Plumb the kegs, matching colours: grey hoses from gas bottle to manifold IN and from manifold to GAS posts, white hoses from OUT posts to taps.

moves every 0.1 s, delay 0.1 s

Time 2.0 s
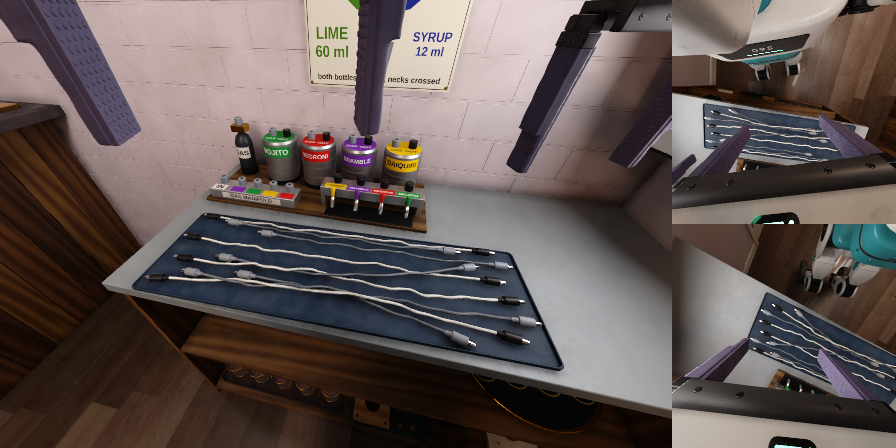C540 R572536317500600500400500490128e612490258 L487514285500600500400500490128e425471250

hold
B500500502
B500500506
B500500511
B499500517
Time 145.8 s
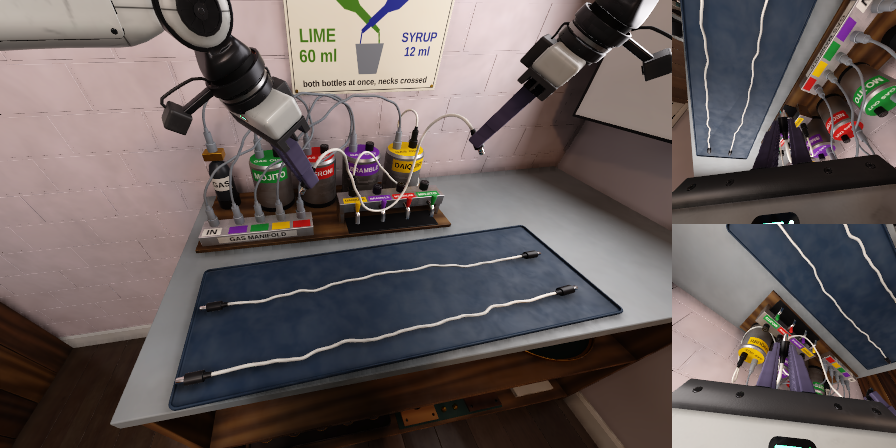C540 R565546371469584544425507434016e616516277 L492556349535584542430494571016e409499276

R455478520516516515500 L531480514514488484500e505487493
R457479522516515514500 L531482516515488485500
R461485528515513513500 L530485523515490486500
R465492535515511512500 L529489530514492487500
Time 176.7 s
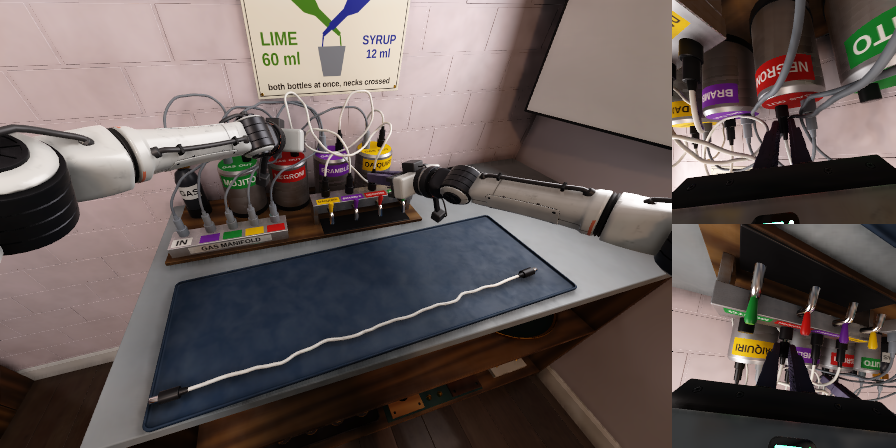C540 R527588406449536578417500445016e603547294 L471569420511540591401500512016e429529294

R503537495 L501500501
R503535495
R502524497495501497500
R501513499498501498500
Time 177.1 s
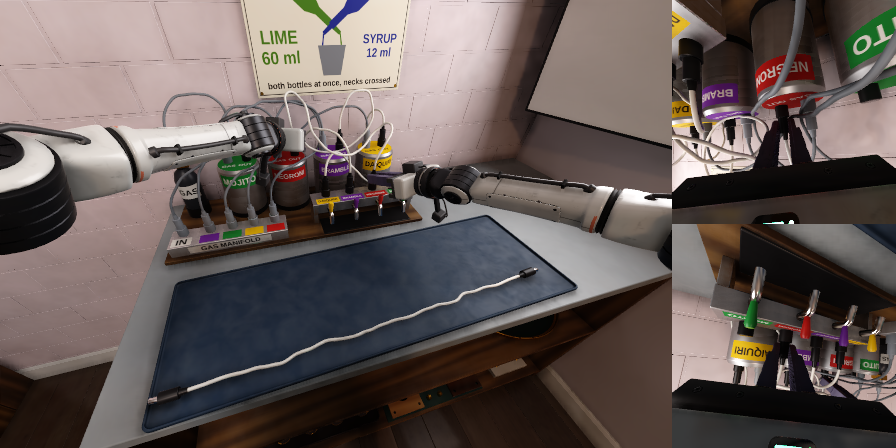C540 R527589405448537577417500444016e604546294 L471569420511540591401500512016e429529294

R500504500499501499500 L500498501500500500500
R500497501501500500500 L500497501
R500495501
hold
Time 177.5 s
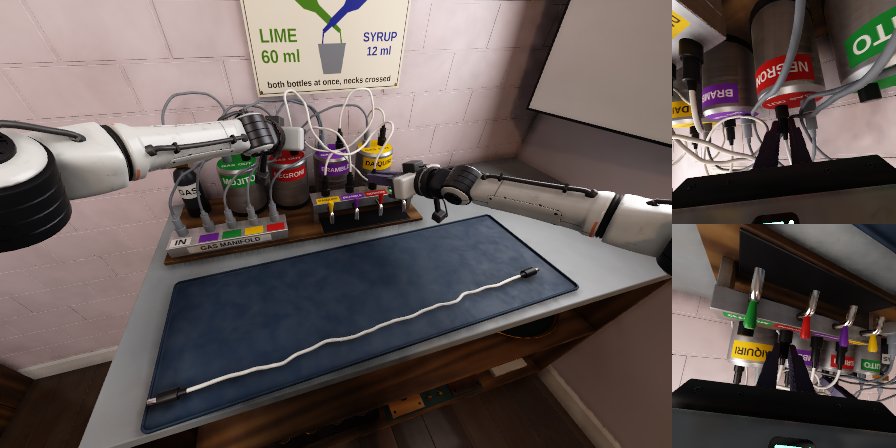C540 R527589404449536578417500445016e604547292 L471568419511541591401500512016e428528293

hold
R500495501501500501511 L500497501501500499511
hold
hold
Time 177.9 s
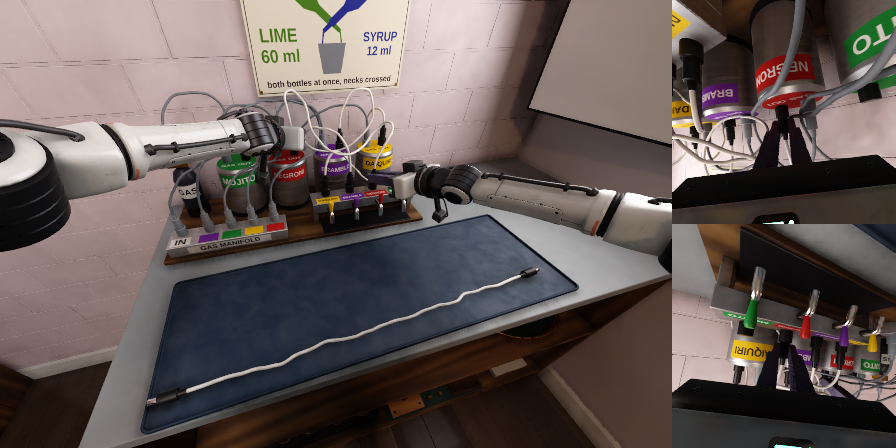C540 R527588404448537577417500445017e604547292 L471568419511541591401500512016e428528293

L500497501501500500500
hold
hold
hold
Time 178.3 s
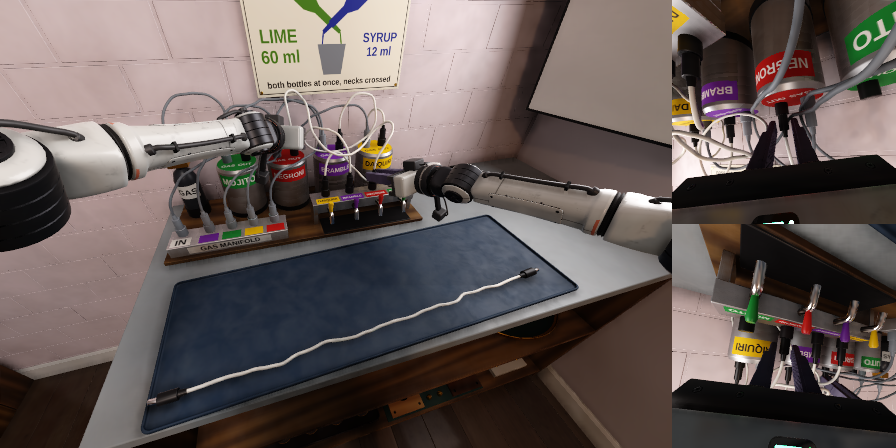C540 R527587405448535578417500445027e604547292 L471568419511540591401500512027e428528293

R500501500
hold
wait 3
R499501500
L499501501
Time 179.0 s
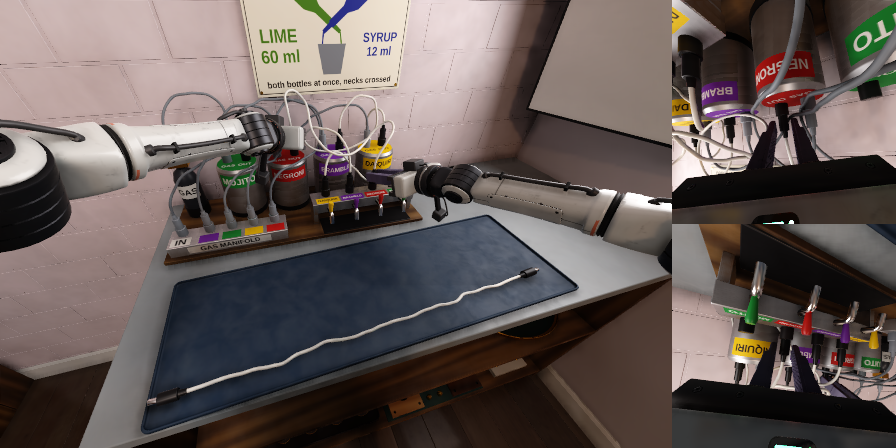C540 R527587405448535578417500445027e604547292 L471568419511540591401500512027e428528293

hold
R500501500
hold
hold
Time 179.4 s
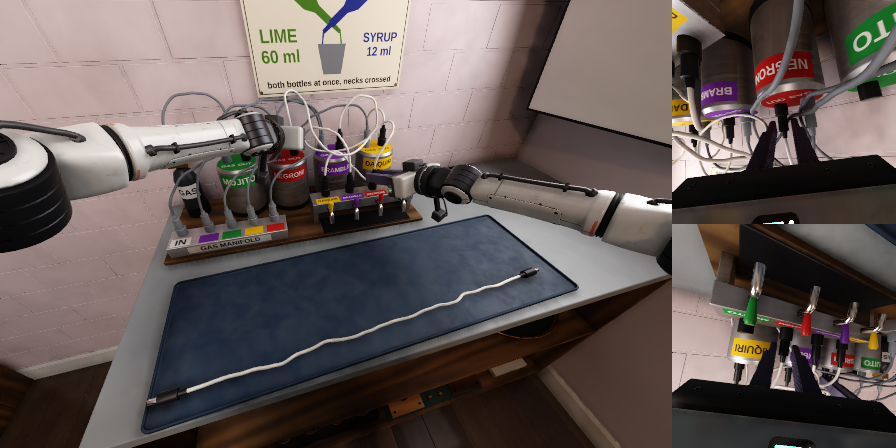C540 R527588405448535578417500445027e604547292 L471568420511540591401500512027e428528293

R501499498 L500497494
R503498495 L499494486
R506496491 L497489476e477480491
R508494487 L496485467e470477487
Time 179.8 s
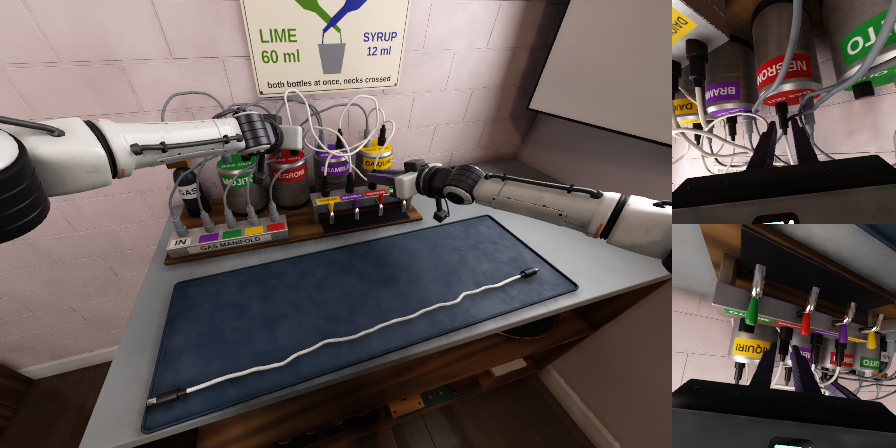C540 R528587403448536578417500445027e605548291 L471566415511540591401500512027e425526292

R511492484 L495481458e465477483
R512492482 L495479451e464477479
R512492481 L495478448e467477477
R513492479500499499500 L495479448499500501500e470478475
